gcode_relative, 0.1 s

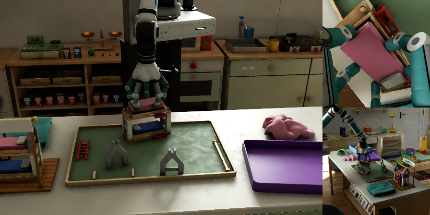R 478 -259 144, 0 0 -100, -4 -100 0, 100, tips 0 -60 146, 35 -12 145, 35 47 146, -33 43 146, -34 -11 145. Base. Camera 1607 -716 703, -82 37 -43, 41 91 0

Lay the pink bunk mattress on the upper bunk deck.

G91 G1 X-0.2 Y0.5 Z-2.3 A0.0 B0.0 C0.0 S85.0
